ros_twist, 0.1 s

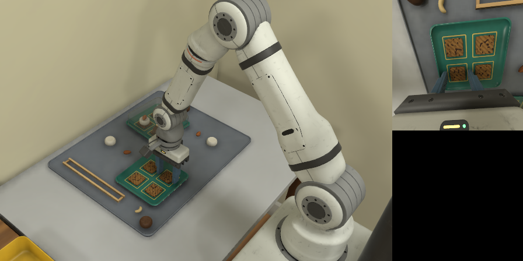R 508 -11 828, -1 0 -100, 100 3 -1, 48. Base. Camera -72 684 1774, 44 -62 -65, -78 -63 7

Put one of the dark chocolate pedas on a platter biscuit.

twist: {linear: {x: -0.056, y: 0.136, z: 0.077}, angular: {x: 0.00, y: -0.01, z: -0.13}}
gripper: {position: 0.048}
cmd_vel: {linear: {x: 0.000, y: 0.000}, angular: {z: 0.00}}
